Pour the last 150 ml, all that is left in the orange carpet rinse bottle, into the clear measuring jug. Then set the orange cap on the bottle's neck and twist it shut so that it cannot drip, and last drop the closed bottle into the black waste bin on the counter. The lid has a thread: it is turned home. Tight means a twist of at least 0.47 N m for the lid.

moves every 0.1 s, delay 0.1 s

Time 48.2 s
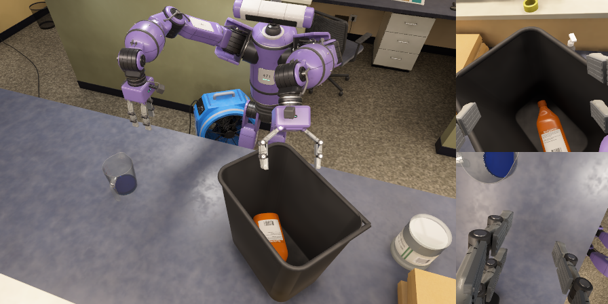C547 R421703479500600500533500594060e441649561 L540666386501567426400500499128e583650501

hold
L500501500e500496502
L500501500
hold
hold
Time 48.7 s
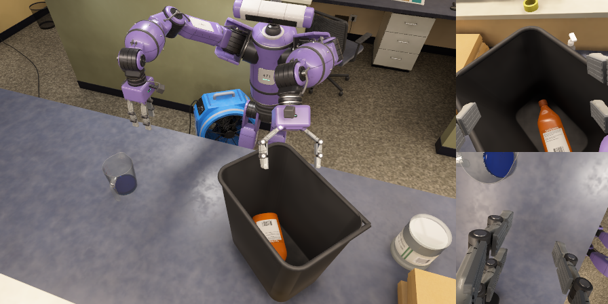C547 R421703479500600500533500594060e441649561 L540667387501567426400500499128e583649501

hold
L500500500
hold
hold
hold
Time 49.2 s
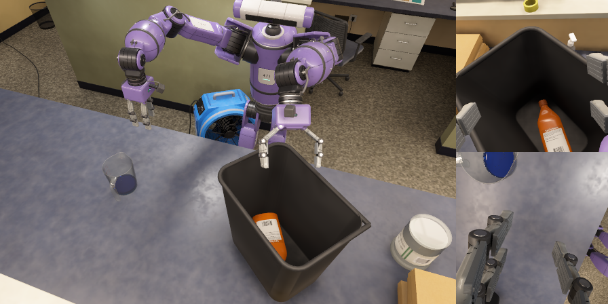C547 R421703479500600500533500594060e441649561 L540666387501567426400500499128e583649501

hold
hold
hold
hold
hold
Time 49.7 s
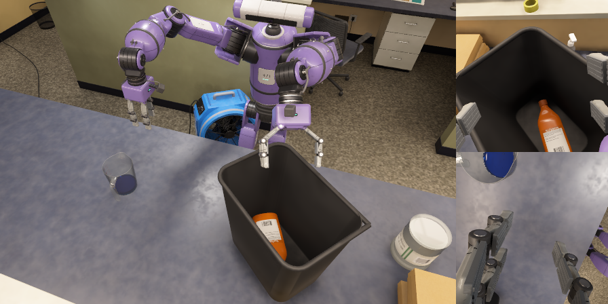C547 R421703480500600500533500594060e441649561 L541666387501567426400500499128e584649501

hold
hold
hold
hold
hold
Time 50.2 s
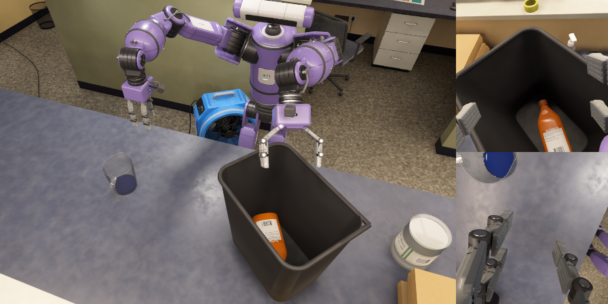C547 R421703480500600500533500594060e441649561 L541666387501567426400500499128e584649501

hold
hold
hold
hold
hold
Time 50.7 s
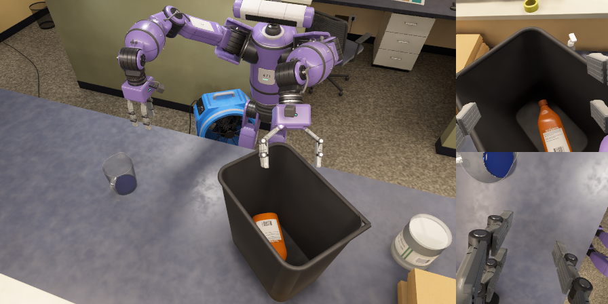C547 R421703480500600500533500594060e441649561 L541666387501567426400500499128e584649501

hold
hold
